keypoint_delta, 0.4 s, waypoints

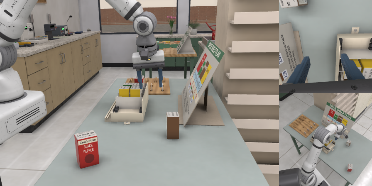R 36 263 947, 8 98 17, -100 7 5, 62. Base. Camera 418, -1 30 95, 100 2 0

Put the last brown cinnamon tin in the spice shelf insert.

R580538400483509462482498458 B500500500
